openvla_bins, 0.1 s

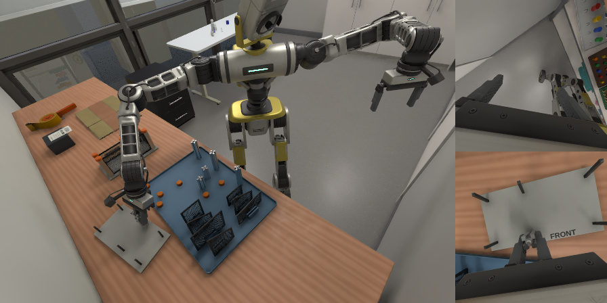R -310 247 783, -4 88 47, -85 -28 45, 19. L 562 -159 739, 13 70 70, -99 11 8, 110. Base. Camera 1551, -13 -70 -70

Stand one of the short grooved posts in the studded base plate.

128 128 128 128 128 128 1 128 128 128 128 128 128 255 128 128 128
